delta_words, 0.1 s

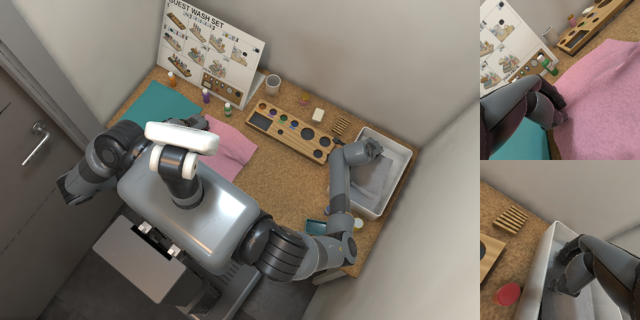R 458 1373 545, 6 100 -8, 75 1 66, 42, tips 17 18 124, 26 76 125, 6 76 125, -15 76 121. L -150 1390 639, 0 100 0, -62 0 -79, 8, tips 17 -35 123, 24 -58 124, 6 -62 124, -13 -55 121. Base. Camera 1408, 0 93 36, 100 0 0

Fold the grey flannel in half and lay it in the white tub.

R left 2 down 7 away 1 tipaway 0 open 1t500500501i500500500m500500500r500500500 L left 2 down 3 tipaway 0 open 2t500501500i500499500m500502500r500500500 B500500500
